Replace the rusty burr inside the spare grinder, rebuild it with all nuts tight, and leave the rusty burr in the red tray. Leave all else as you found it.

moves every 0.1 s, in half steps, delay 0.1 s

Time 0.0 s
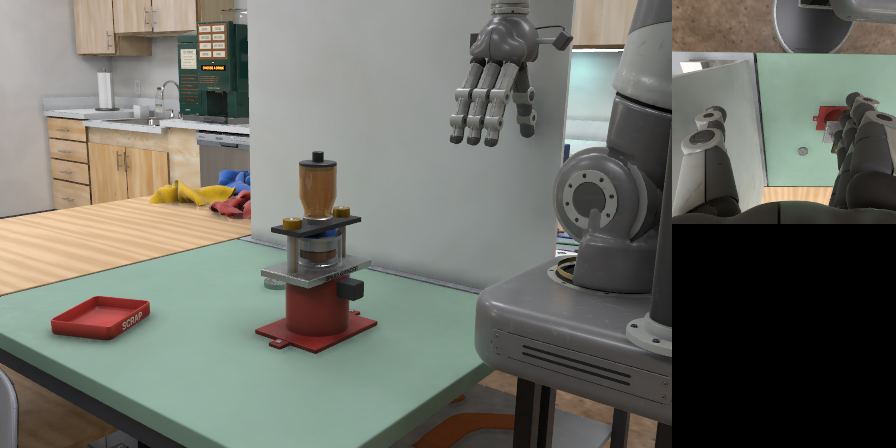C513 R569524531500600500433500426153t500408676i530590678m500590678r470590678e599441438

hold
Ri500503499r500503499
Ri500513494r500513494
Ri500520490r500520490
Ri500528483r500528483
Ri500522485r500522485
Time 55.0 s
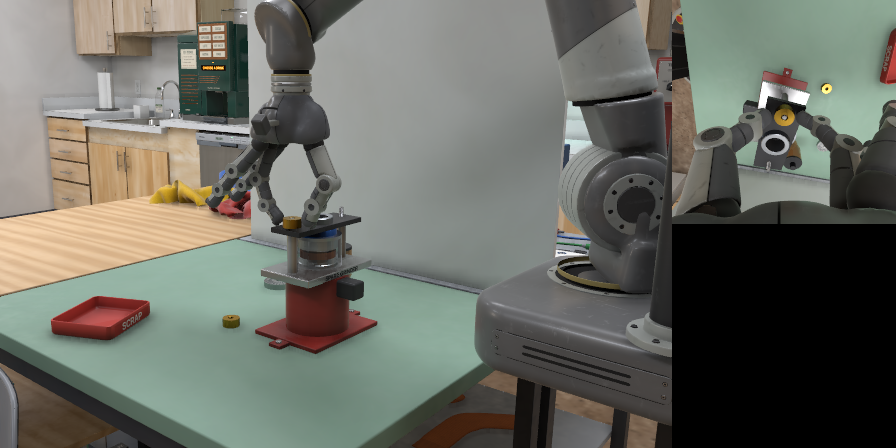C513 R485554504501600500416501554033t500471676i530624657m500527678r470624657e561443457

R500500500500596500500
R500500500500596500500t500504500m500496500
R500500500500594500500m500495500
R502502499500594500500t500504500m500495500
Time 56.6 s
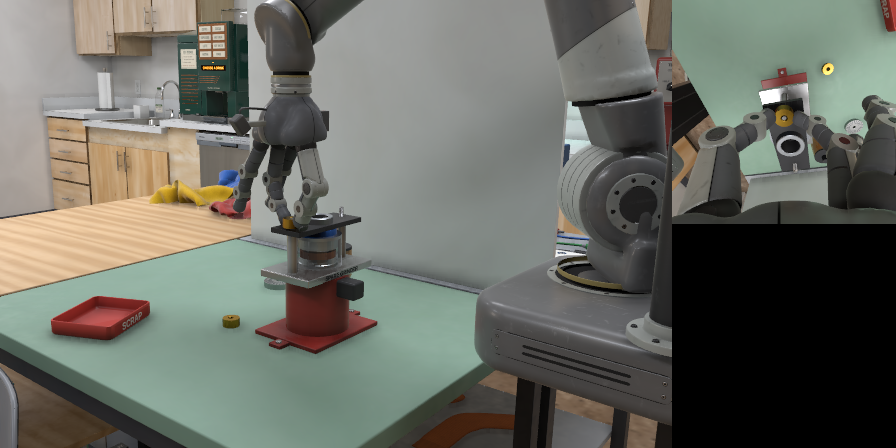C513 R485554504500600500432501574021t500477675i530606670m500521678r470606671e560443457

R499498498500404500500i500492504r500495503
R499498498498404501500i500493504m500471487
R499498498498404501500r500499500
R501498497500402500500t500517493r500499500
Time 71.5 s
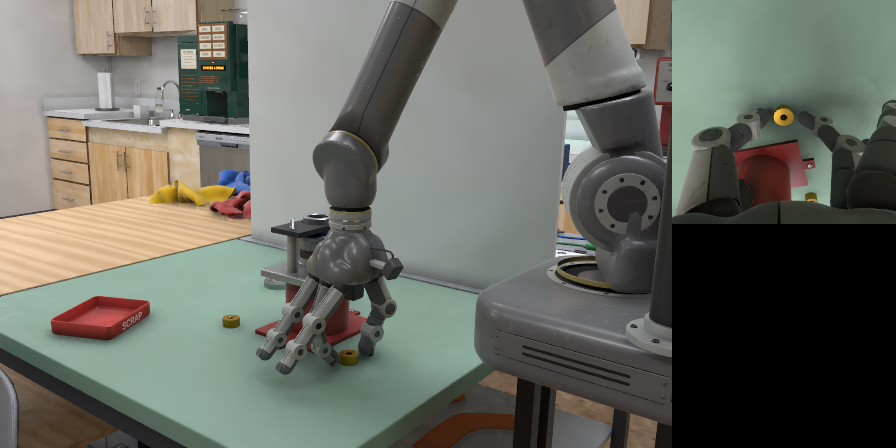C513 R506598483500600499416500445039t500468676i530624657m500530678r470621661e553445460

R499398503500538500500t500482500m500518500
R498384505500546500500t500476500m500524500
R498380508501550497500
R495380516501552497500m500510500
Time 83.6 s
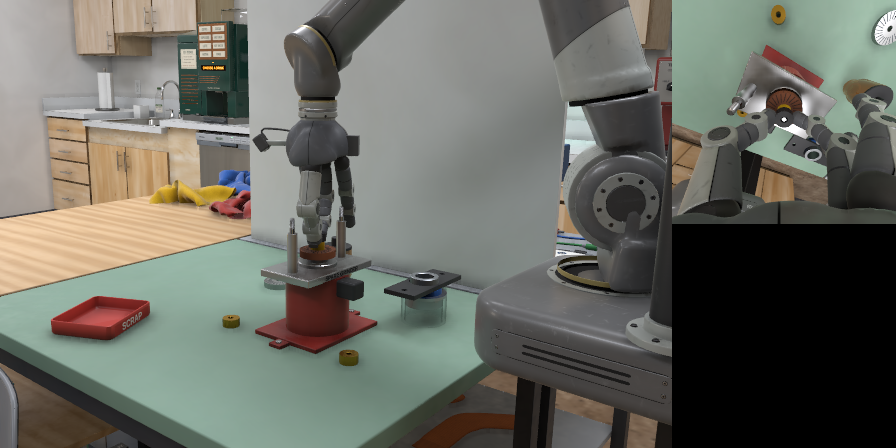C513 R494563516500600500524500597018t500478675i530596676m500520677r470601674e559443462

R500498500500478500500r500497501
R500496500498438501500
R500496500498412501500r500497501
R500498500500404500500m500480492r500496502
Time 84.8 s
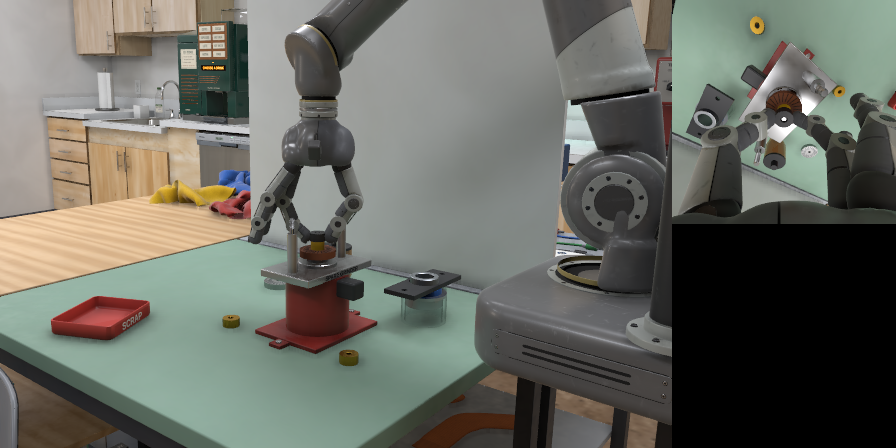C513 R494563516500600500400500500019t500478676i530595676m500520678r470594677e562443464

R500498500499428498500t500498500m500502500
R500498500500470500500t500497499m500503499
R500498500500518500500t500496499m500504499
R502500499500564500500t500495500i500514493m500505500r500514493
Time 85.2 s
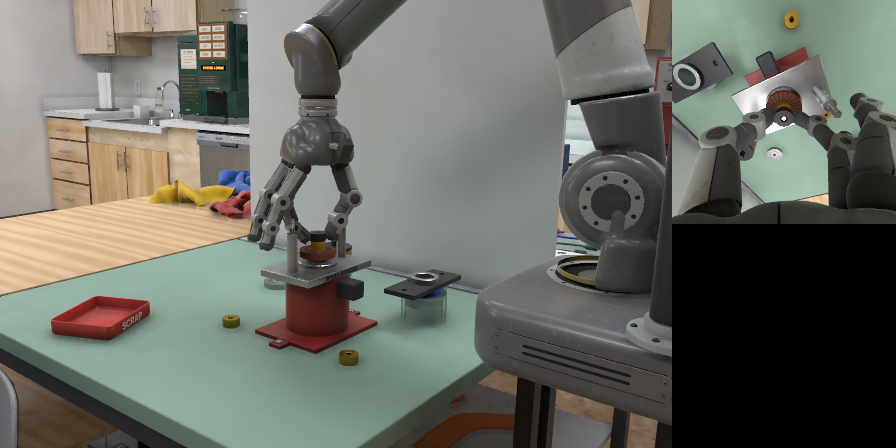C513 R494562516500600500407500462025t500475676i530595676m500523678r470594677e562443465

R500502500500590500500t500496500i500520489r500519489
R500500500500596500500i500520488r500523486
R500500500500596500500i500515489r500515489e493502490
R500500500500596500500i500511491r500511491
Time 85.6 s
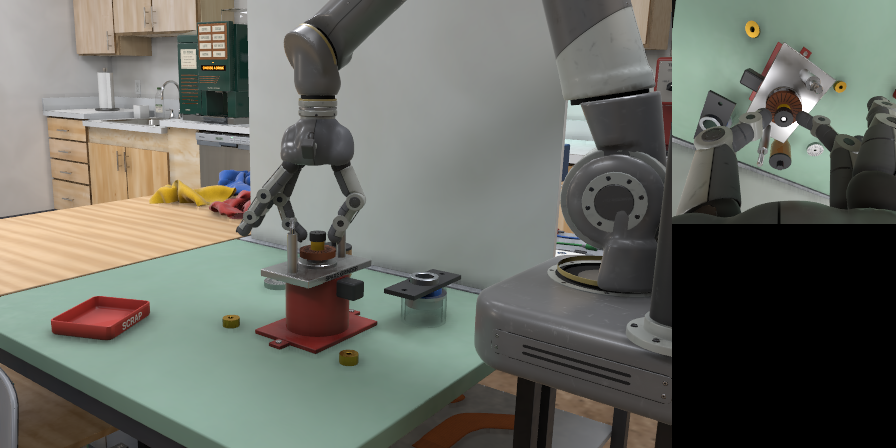C513 R494563516500600500404500527033t500471676i530614666m500527678r470616664e562443464

R499500498500594500500i500508493
R501500502500596500500i500505496r500509492
R501500502500596500500
R500500500500594500500t500503500m500497500r500506495
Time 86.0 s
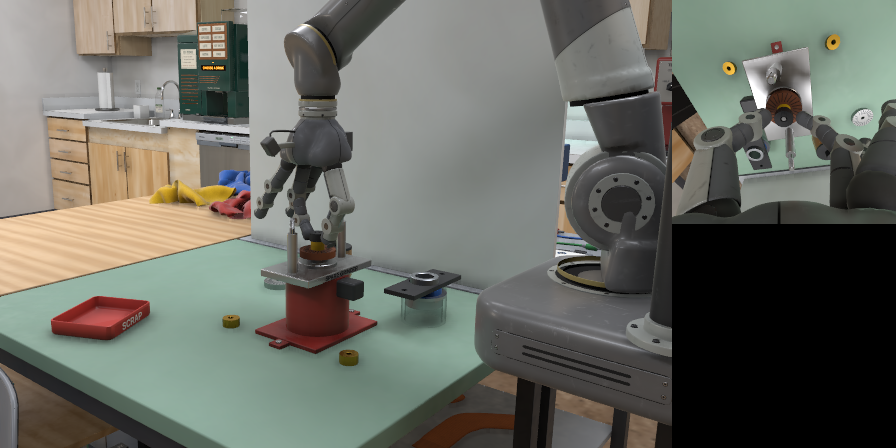C513 R494563516500600500447500585033t500471676i530624657m500527678r470620661e560443463

R501500497500596500500t500505500m500496500r500503497
R502500499500598500500m500496500
R500498500500572500500t500505500m500496500
R498498501500532500500t500505500m500496500
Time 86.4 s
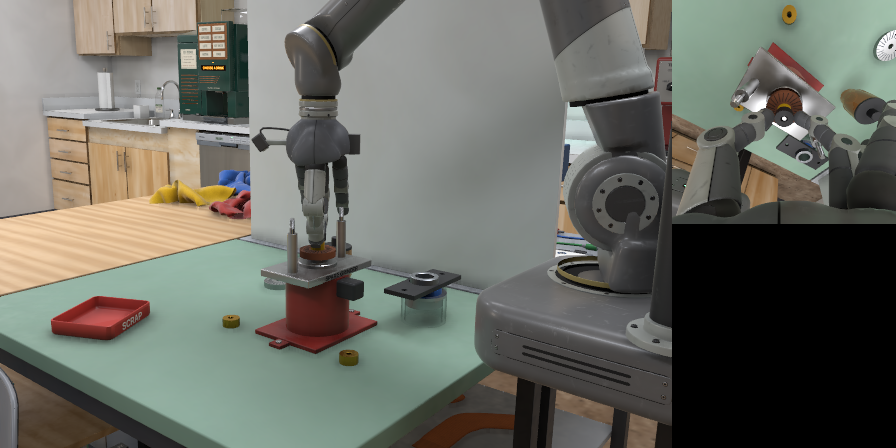C513 R494563516500600500517500599026t500475676i530624657m500523678r470622660e560443462

R500500500t500505499m500492498
R500500500t500515494i500495504m500476490r500500499
Rt500524489i500493506m500463481r500496503
R500500500500472500500t500523490i500493506m500466483r500493505
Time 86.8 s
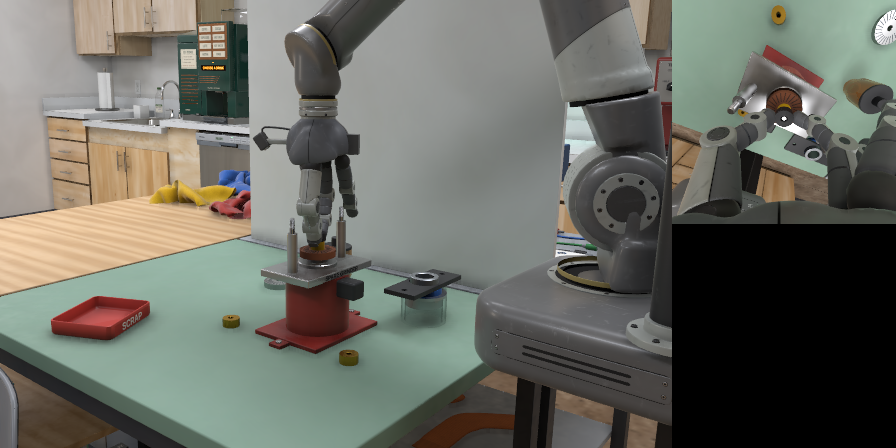C513 R494563516500600500524500597020t500477675i530622659m500520677r470619662e560443462

R500500500500434500500i500492506m500467484r500494504
R500498500500410500500i500492506m500468485r500497502
R500498500500404500500t500521491i500492506r500499500
R500500500500402500500i500492505
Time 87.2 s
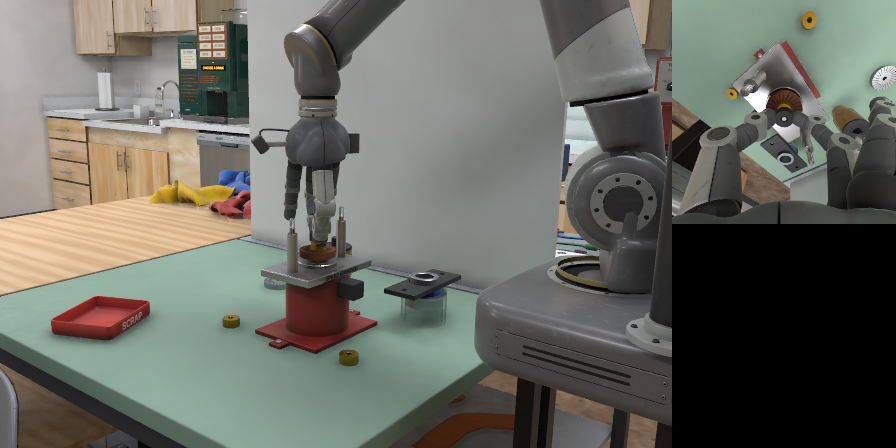C513 R494563516500600500473500596019t500478675i530613667m500520677r470606671e560443462

R500498500500402500500i500492505m500469485
R500498500498404501500i500494504m500469486r500504497
R500500500498404501500i500493504
R500498500500404500500i500495502
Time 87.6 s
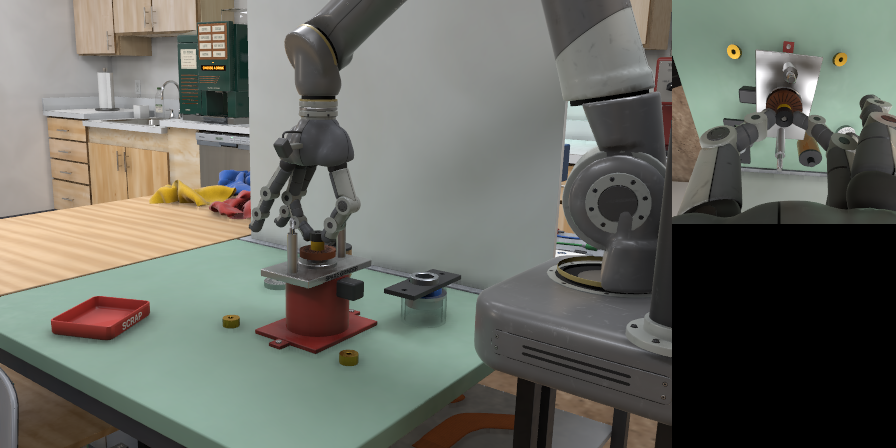C513 R494563516500600500415500552019t500478675i530605672m500520677r470602674e561443463

R500498500500404500500t500516494i500499500m500476490r500505497
R500500500500402500500t500505498i500503498m500491497r500502499
R500498500500402500500t500499500i500504498m500501500r500501500
R500500500500432500500t500498500m500502500
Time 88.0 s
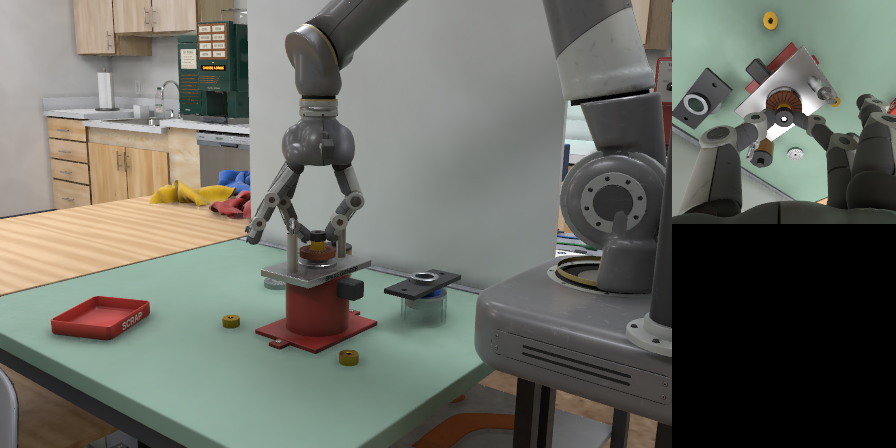C513 R494563516500600500402500480020t500477675i530602673m500521677r470604673e562443465

R500500500t500497500m500503500
R500500500500524500500t500497500m500503500r500498501
R500500500500568500500t500497500i500504498r500503498
R500500500499590498500i500508495m500502500r500508495
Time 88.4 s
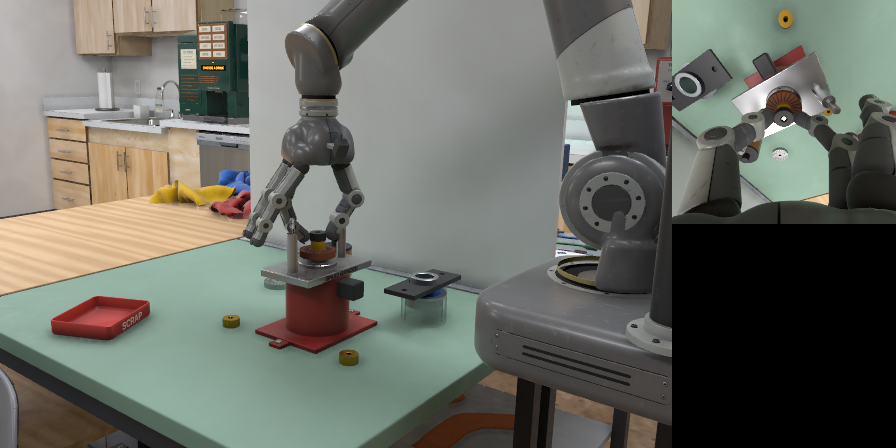C513 R494563516500600500403500475027t500474675i530604672m500524678r470602674e562443465

R500500500499596498500t500498500i500513491m500502500r500515490
R500500500500596500500i500513491r500516488
R500500500500596500500i500511491r500513490
R500500500500596500500t500499500i500508494r500508493e494500489
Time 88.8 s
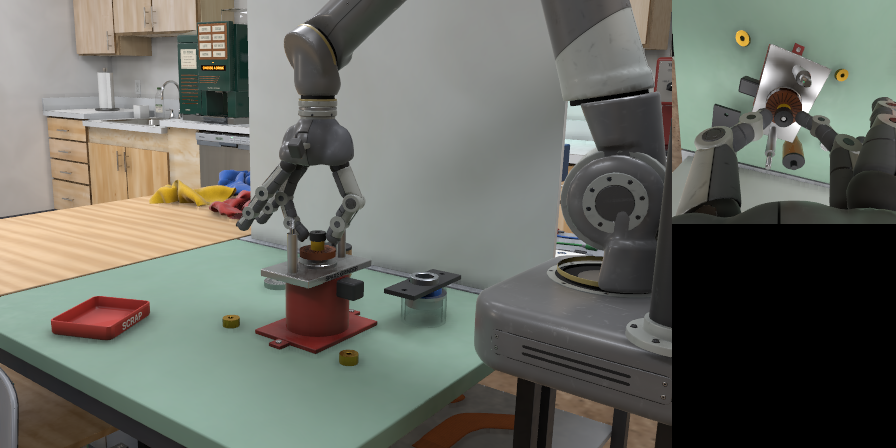C513 R494563516500600499411500546031t500472675i530618663m500526678r470616664e561443464

R500500500500596500500r500508493
R501500497502594499500i500503497r500505496
R502500499500594500500t500503500m500497500
R500500500500598500500t500504500i500501499m500496500
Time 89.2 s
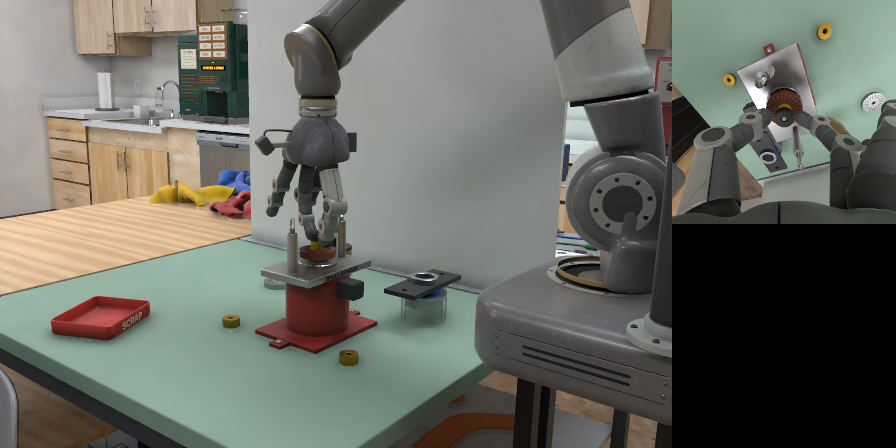C513 R494563516500600500465500594032t500471676i530623658m500526678r470623659e560443462

R500500500500598500500m500496500
R498498501500568500500t500504500m500496500r500501499
R500498500500528500500t500504500m500496500
R500500500t500501500m500497499
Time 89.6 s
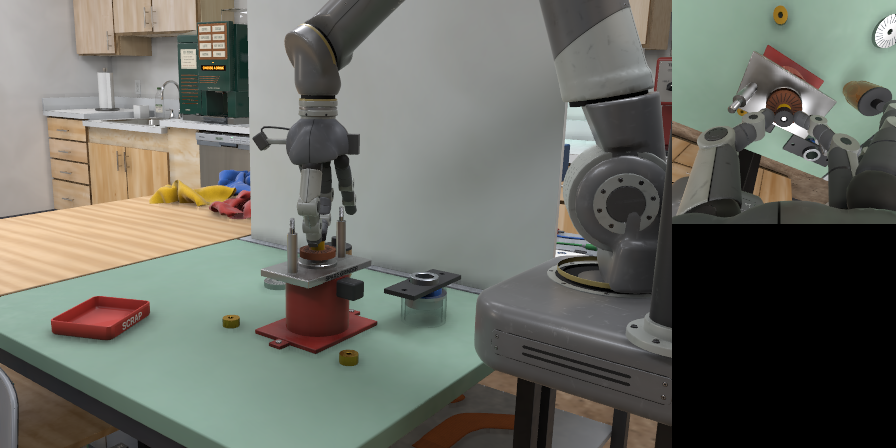C513 R494563516500600499524501597024t500475676i530625657m500523678r470624657e560443462

Rt500512496i500495504m500481493r500496503
Rt500521491i500493506m500466484r500493506
Rt500525488i500493506m500462480r500493506
R500500500500488500500t500525489i500492506m500463481r500492506
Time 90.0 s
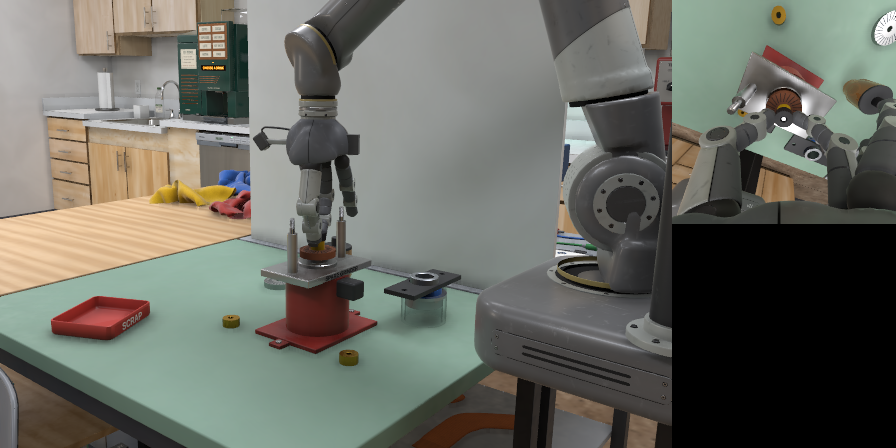C513 R494563516500600500524500597020t500477675i530620661m500520677r470620661e560443462

R500498500500450500500t500524490i500492506m500465482r500492506
R500498500500416500500t500523491i500492506m500465483r500492506
R500498500500404500500t500522491i500492505m500466483r500492505
R500498500500404500500i500492505m500466484r500492505
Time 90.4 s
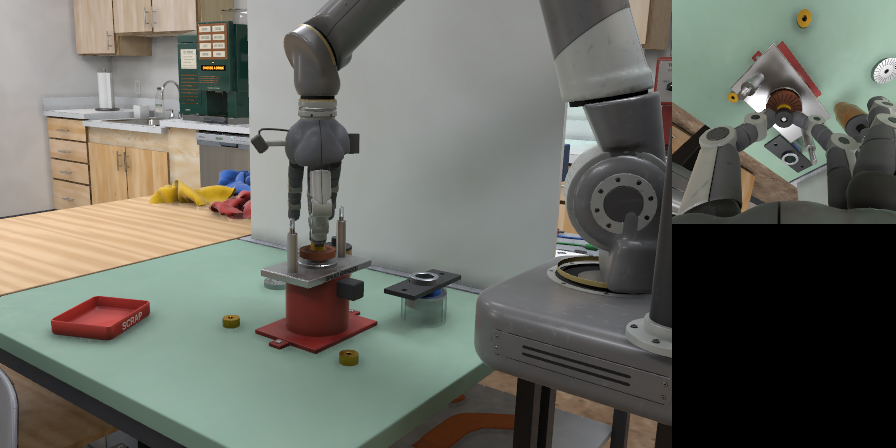C513 R494563516500600500480500598019t500478675i530611668m500520677r470611668e560443462

R500498500500404500500t500521491i500492505m500467484r500492505
R500498500498404501500i500492505m500468485r500492504
R500500500498404501500i500493504r500494503
R500498500500402500500i500496502m500469485r500496502
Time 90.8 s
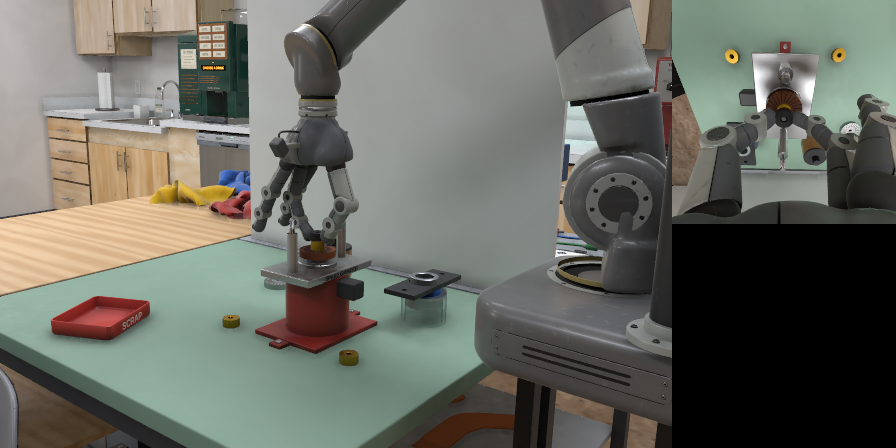C513 R494563516500600500419500558019t500478675i530601674m500520677r470601674e561443463

R500498500500402500500t500519492m500470486r500496502
R500500500500404500500t500509497i500501500m500485495r500499501
R500498500500404500500t500499500i500502499m500499500r500501499
R500498500500416500500t500498500m500501500
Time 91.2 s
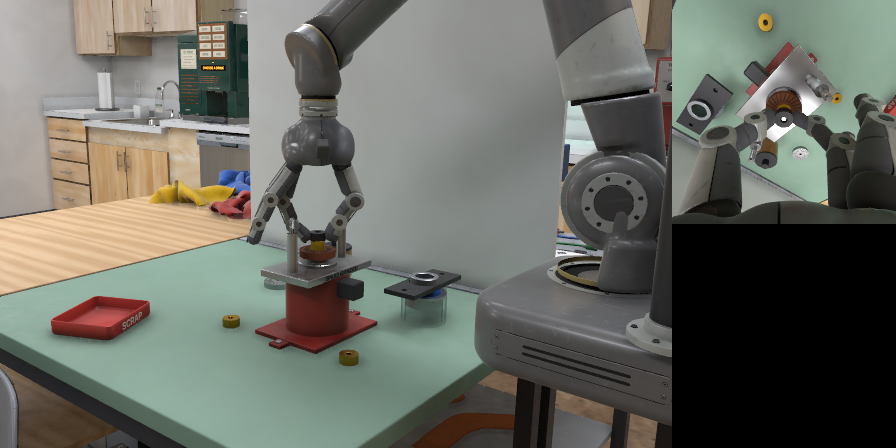C513 R494563516500600500401500487020t500477675i530600675m500520678r470598675e562443464

R500500500500456500500t500498500m500502500
R501500502500504500500t500497500m500504500
R500500500499552498500
R500500500499584498500i500503498m500503500r500504498
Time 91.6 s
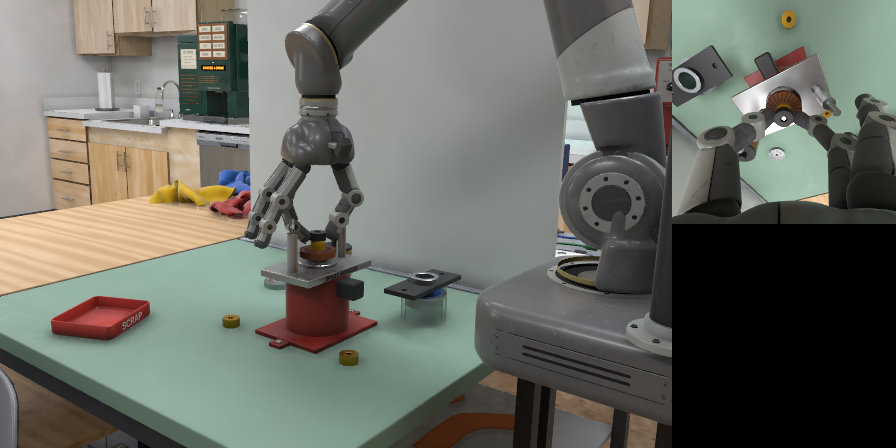C513 R494562516500600500405500468026t500474675i530600674m500523678r470599674e562443465

R500500500500596500500t500498500i500513492m500502500r500513493
R500500500500596500500i500516490m500502500r500519488
R502500499500596500500i500516489r500517488
R500500500500596500500t500499500i500512490r500512490
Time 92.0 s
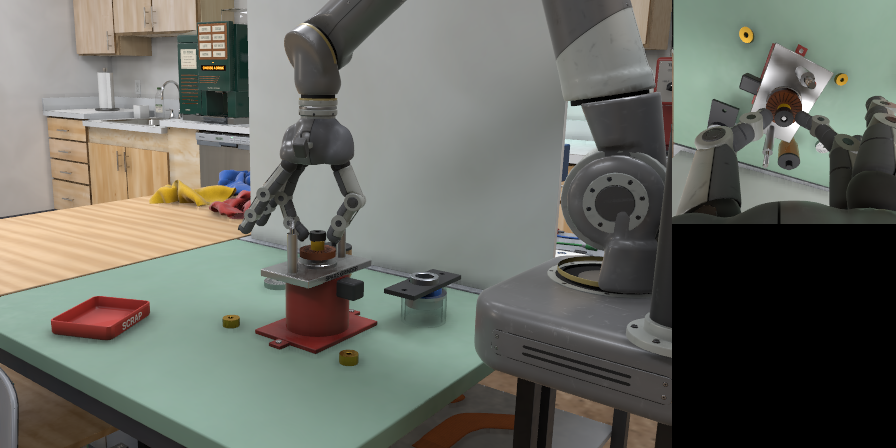C513 R494562516500600499408500539031t500472676i530613666m500526678r470614666e562443464

R500500500500596500500i500508493r500508494e493500490
R500500500500594500500i500506495r500505496
R500500500500594500500m500499500
R500500500500596500500t500504500m500495500
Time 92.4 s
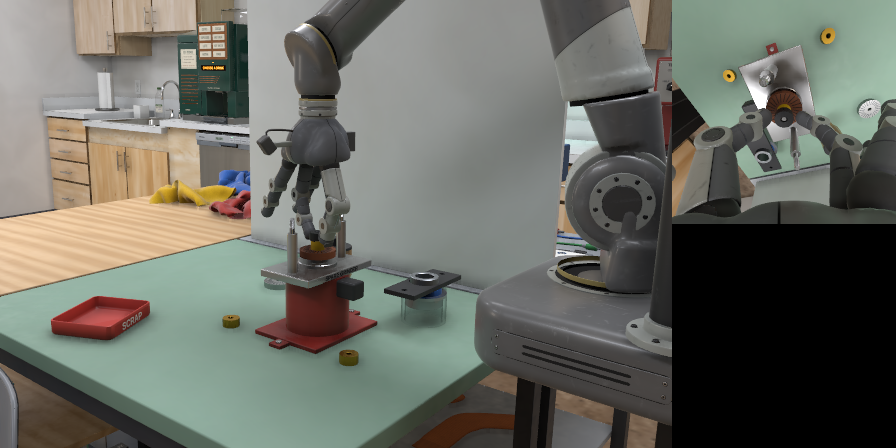C513 R494563516500600500458500591032t500471676i530624657m500527678r470624657e560443463

R500500500500598500500
R500500500502584499500t500504500m500495500
R500500500500544500500t500504500m500496500
R500500500500512500500t500501500m500499500
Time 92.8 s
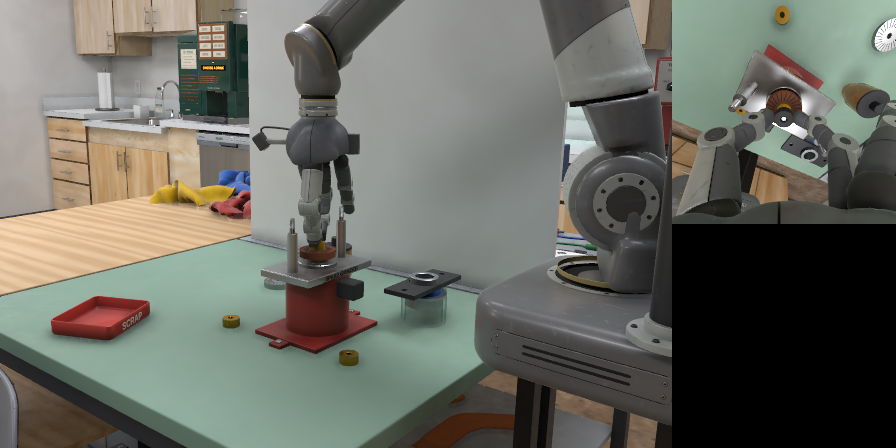C513 R494563516500600500522500597024t500475676i530625657m500522678r470624657e560443462

Rt500505499i500499501m500491497r500498501
Rt500514495i500496504m500477490r500493505
Rt500523490i500492506m500465482r500493506
R500498500500496500500t500520491i500492507m500469484r500492506
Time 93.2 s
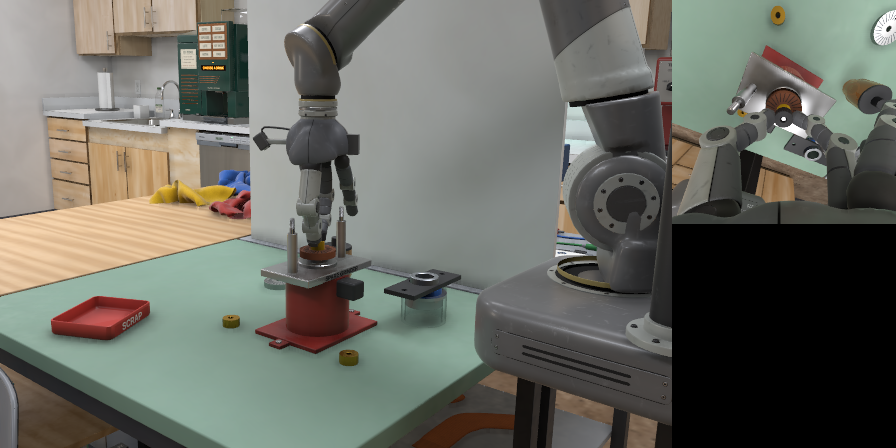C513 R494563516500600500524500597019t500477675i530622659m500519677r470620660e560443462

R501498497500466500500t500520492i500492506m500469486r500492506
R501498497500428500500t500519492i500492506m500470486r500492506
R502498499500408500500i500492506r500492505
R500498500498402501500t500518493i500497502m500471487r500492505
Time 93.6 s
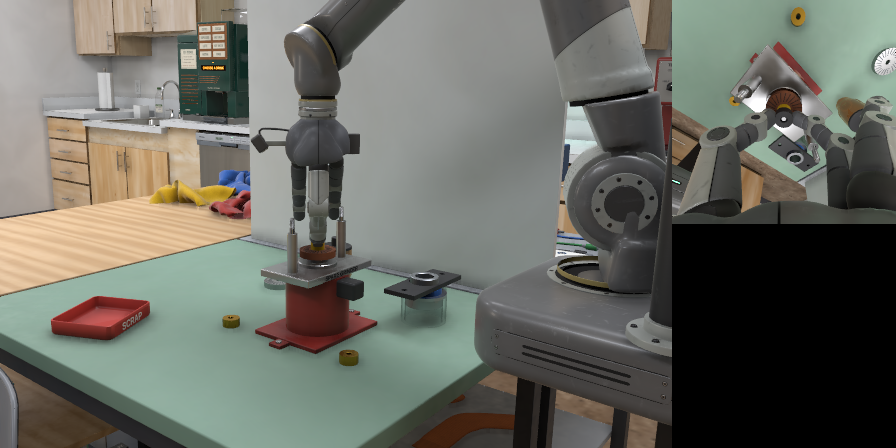C513 R494563516500600500488500599018t500478675i530609670m500519677r470611667e560443462

R500498500498402501500r500492505
R502498499500402500500r500492505
R502498499500404500500i500499501m500472487r500491504
R500498500500404500500t500517493i500498501r500493503
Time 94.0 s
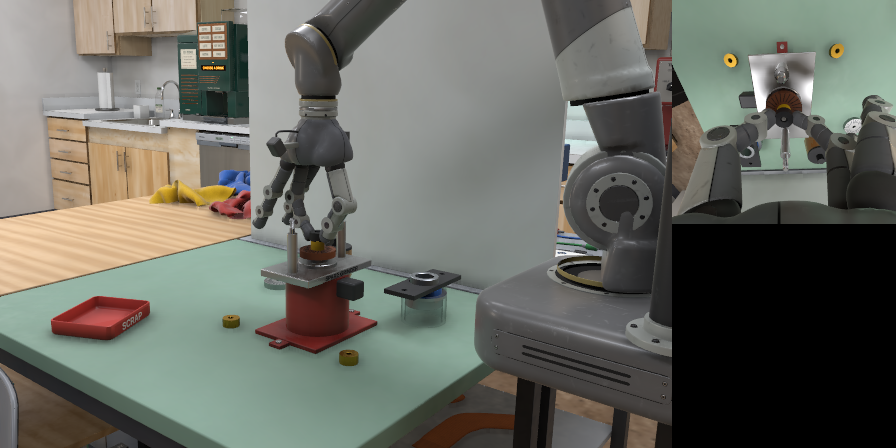C513 R494563516500600500423500564018t500478675i530608670m500519677r470602673e561443463

R500498500500404500500m500473488r500495502
R500498500500404500500t500511496i500499500m500482493r500499501
R500498500500404500500t500503499i500502499m500495499r500502500
R500498500500406500500t500499500m500501500r500503499
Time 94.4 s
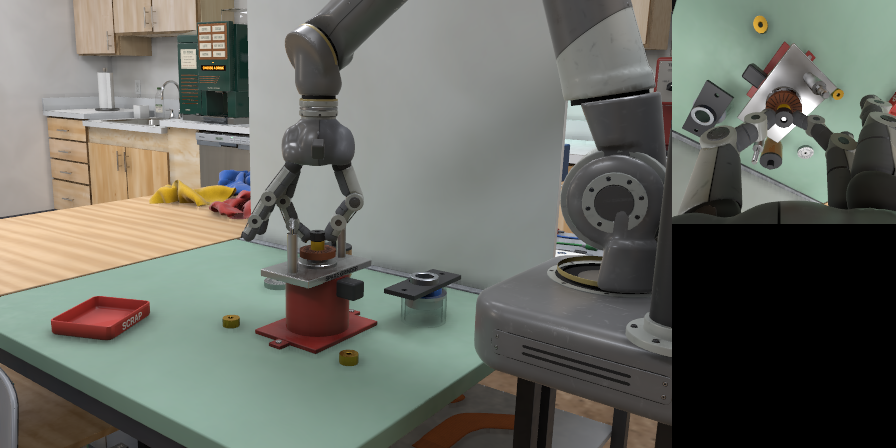C513 R494563516500600500400500495018t500478675i530606671m500519677r470596676e562443464

R500498500500438500500t500498500m500502500
R500500500500484500500t500497500m500503500
R500500500499534498500t500497500m500503500
R500500500499574498500t500497500m500503500
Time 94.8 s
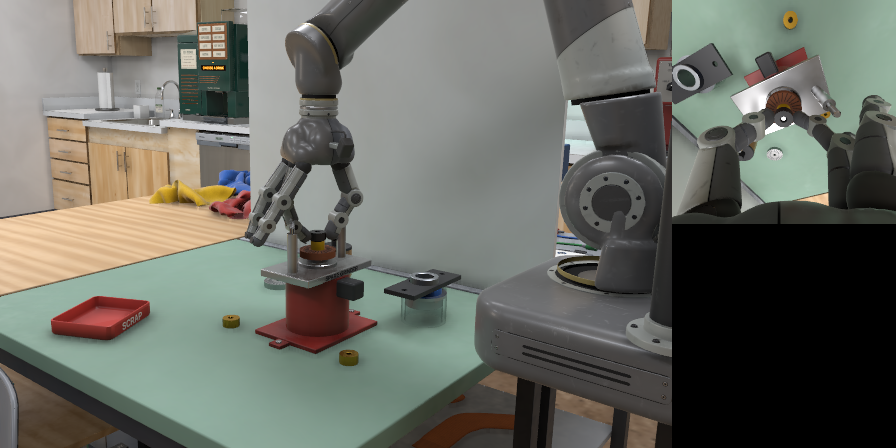C513 R494562516500600500407499464024t500475675i530608670m500522678r470599675e562443465

R501500502502592499500i500506496m500503500r500509495
R502500499502596499500t500498500i500511492m500503500r500516490
R502500499500596500500i500511492r500516490
R500500500500596500500i500510491r500516489
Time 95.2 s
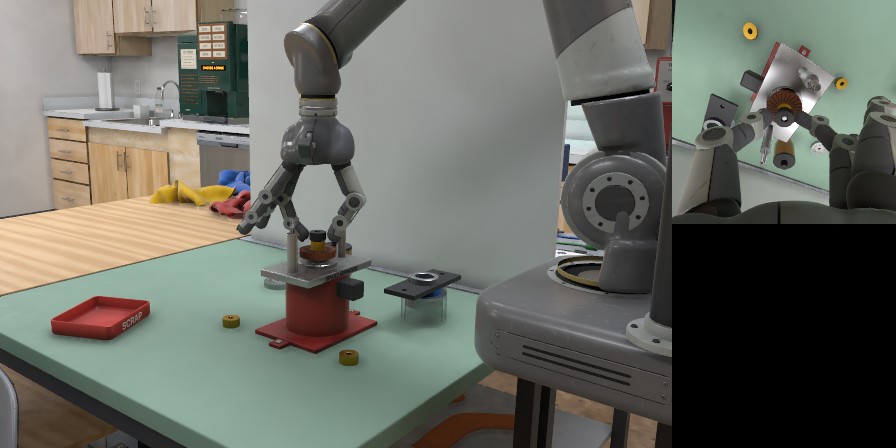C513 R494562516500600500405500532031t500472675i530615665m500526678r470609669e562443464

R500500500500596500500t500499500i500506495r500512491
R499500498500594500500i500505496
R500500500500594500500i500505496r500503497e493500490
R500500500500596500500t500504500i500504496m500495500r500502498
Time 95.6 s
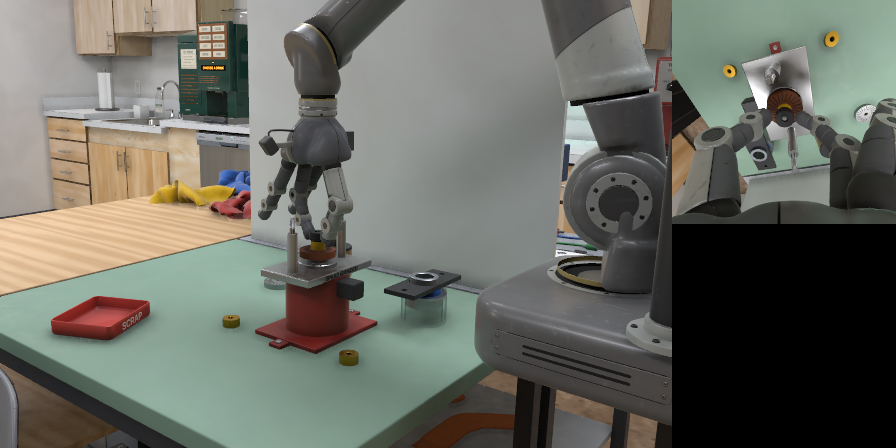C513 R494562516501600500452501588032t500471676i530621660m500527678r470623658e561443463

R500500500500598500500i500503497
R500500500500594500500
R500498500500560500500t500504500m500495500
R500498500500520500500t500504500m500501500
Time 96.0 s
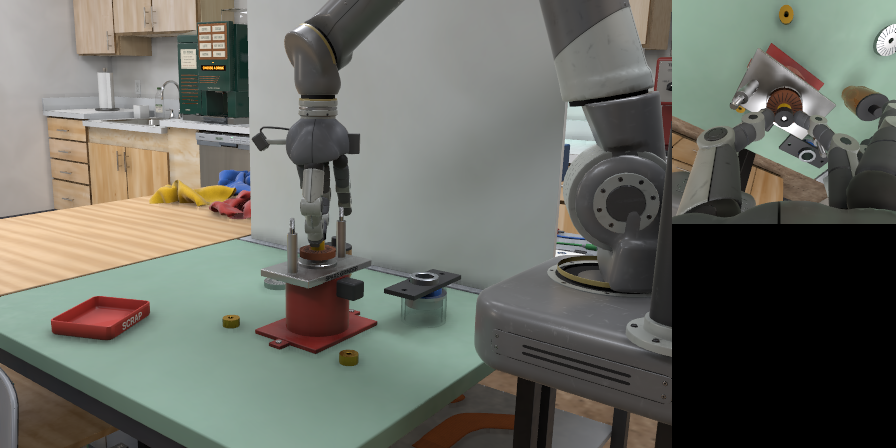C513 R494563516500600499520501598025t500475675i530624657m500523678r470622660e560443462

Rt500505498i500498502m500490496r500502498
Rt500515494i500493506m500474488r500498501
R500500500500496500500t500523489m500461480r500495504
R500500500501462502500i500492506m500463481r500493506
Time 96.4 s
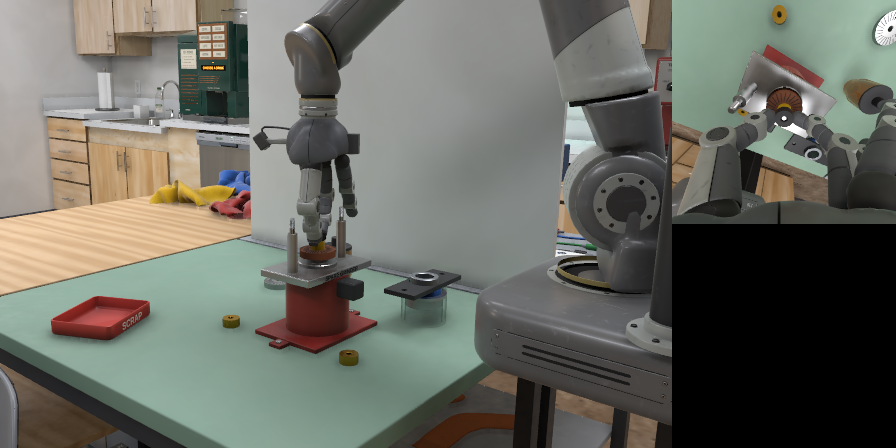C513 R494563516500600499523501597019t500478675i530621660m500520677r470619662e560443462

R500498500501424502500t500524490i500492506r500494504
R500498500500406500500t500523490i500492506m500464482r500495503
R500498500500404500500i500492505r500496503
R500498500500404500500i500492505r500493504
